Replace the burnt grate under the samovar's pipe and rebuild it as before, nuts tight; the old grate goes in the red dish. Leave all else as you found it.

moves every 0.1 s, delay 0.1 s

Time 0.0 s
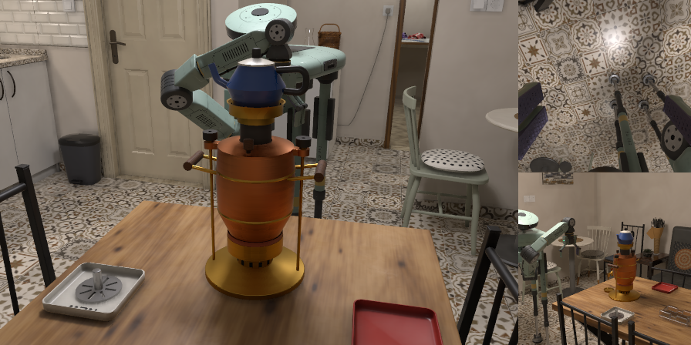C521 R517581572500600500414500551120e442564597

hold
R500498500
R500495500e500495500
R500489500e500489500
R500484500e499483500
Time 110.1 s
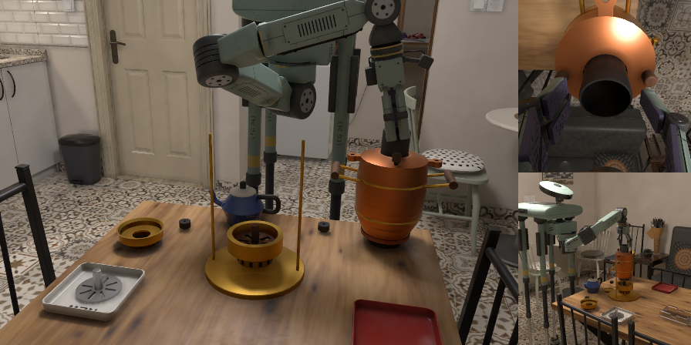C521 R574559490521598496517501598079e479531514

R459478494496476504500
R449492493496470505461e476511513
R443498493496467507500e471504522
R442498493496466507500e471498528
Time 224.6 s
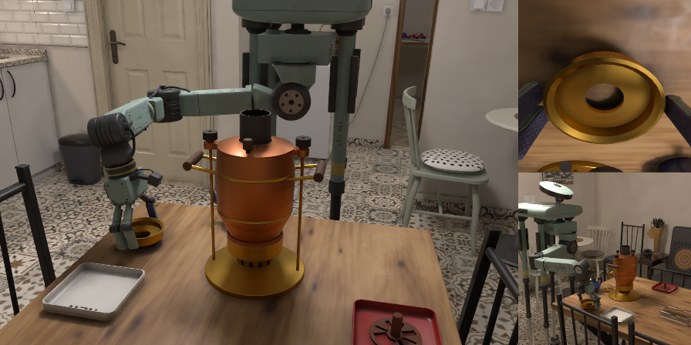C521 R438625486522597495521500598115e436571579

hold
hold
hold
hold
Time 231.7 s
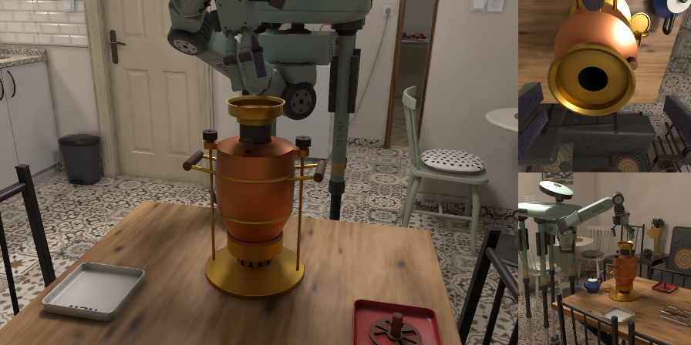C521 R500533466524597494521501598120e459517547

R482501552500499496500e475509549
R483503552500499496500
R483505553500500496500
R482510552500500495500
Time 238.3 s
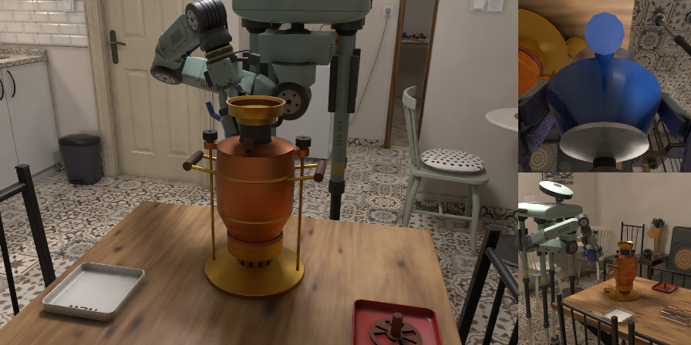C521 R495560512533594493521500598104e440539590

R501445495e510469485
R501448489e512469480
R503452478e514469472
R505460467e515471465
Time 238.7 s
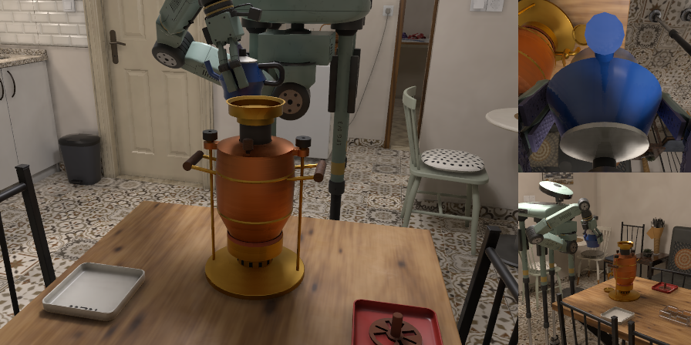C521 R495537509533594493520500598104e445526581

R506472457e516475459
R507484450
R507494447
R507499446
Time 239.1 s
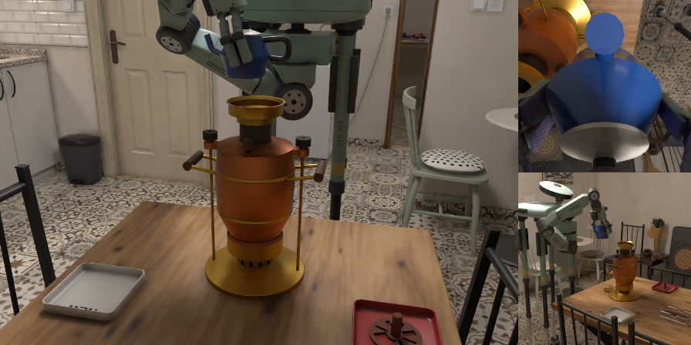C521 R498526490534594494520499598104e453518563

R507502444
R507503445
R507504452
R505504459
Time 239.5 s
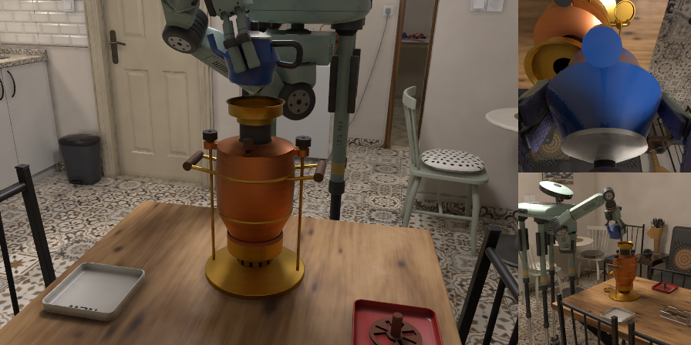C521 R502527467534594494520499598104e462517543

R503510474
R501516486
R499517496e494506503
R499515499e493505506
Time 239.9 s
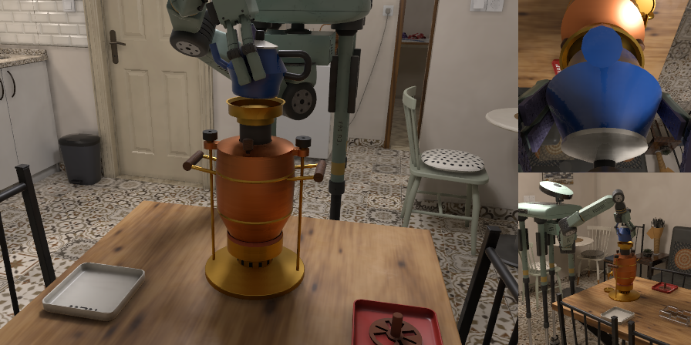C521 R503532458533594493521500598104e463519538

R500513501
R500512500
R500507500
hold
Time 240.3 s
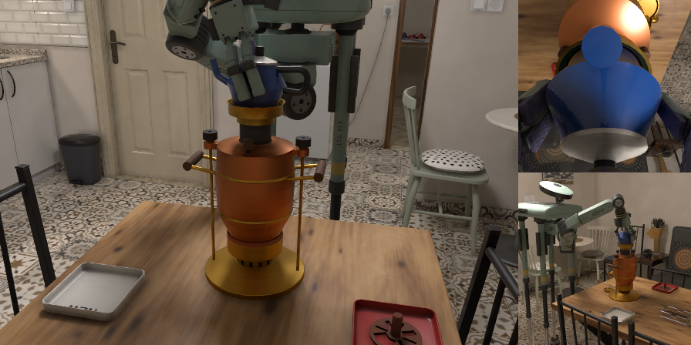C521 R503537458534594493521500598104e461521540

R500502500
hold
hold
R500502499500500501516
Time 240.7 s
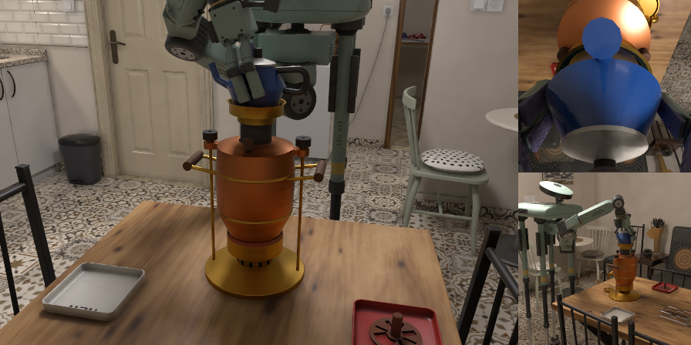C521 R503537458534594493521500598104e461521540

hold
hold
R500500501500500500500
hold
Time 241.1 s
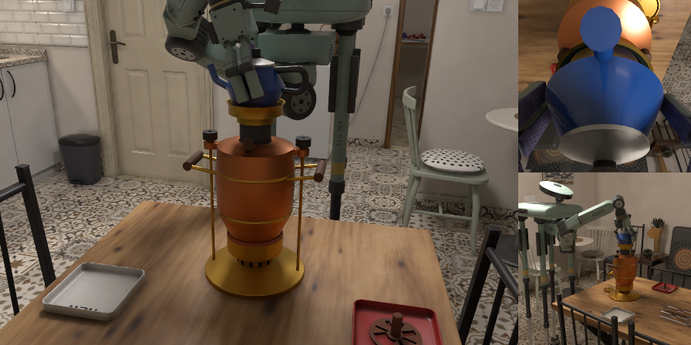C521 R503537458533594493521500598120e461521540

R500500500
R499498500
R494491501499500498500
R488481503499500495500
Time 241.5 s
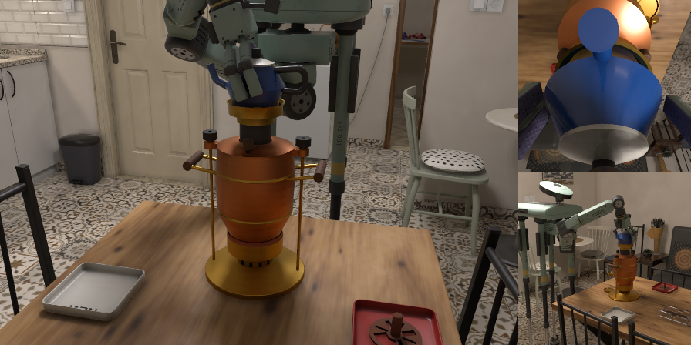C521 R503537458534594493520500598120e461521540

R479470505499500493500
R475463507498499492500
R475462515498499491500
R478467525498500492500
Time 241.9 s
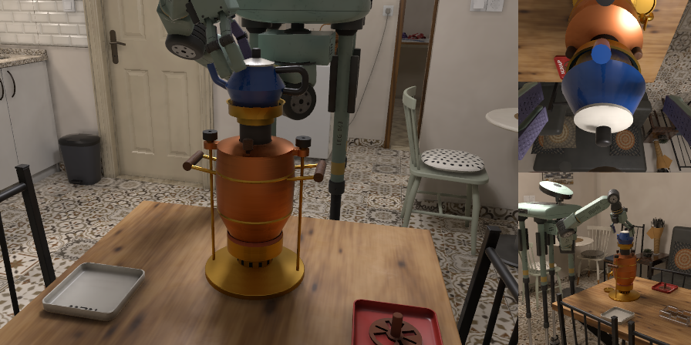C521 R495526460542590491520500598120e461520540

R485479538499500495500
R494492548
R498500553e479503548
R499502555
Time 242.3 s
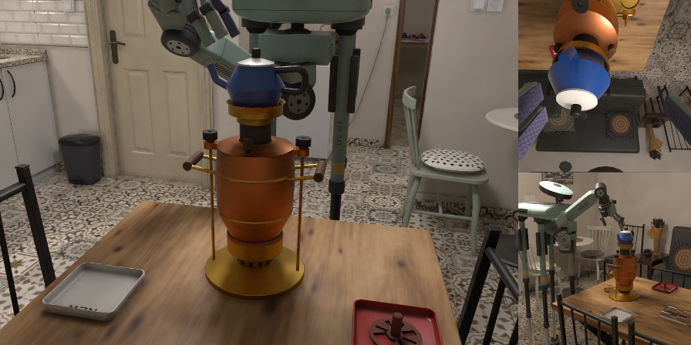C521 R489516474549587490520501598120e455519551

R500502552
R500502549
R500502541
R500501531
